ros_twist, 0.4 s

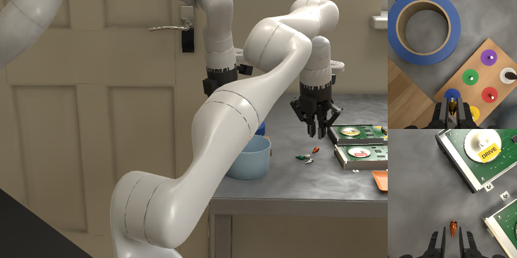R 798 -33 66, 25 11 -96, 27 -96 -4, 17. L 663 145 84, 18 0 -98, 1 -100 0, 9. Camera -395 -948 633, 61 71 -36, 75 -66 -1

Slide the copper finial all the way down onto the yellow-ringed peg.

right_twist: {linear: {x: 0.003, y: -0.001, z: -0.010}, angular: {x: -0.05, y: -0.02, z: -0.18}}
right_gripper: {position: 0.017}
left_twist: {linear: {x: 0.000, y: 0.000, z: 0.000}, angular: {x: 0.00, y: 0.00, z: 0.00}}
left_gripper: {position: 0.006}
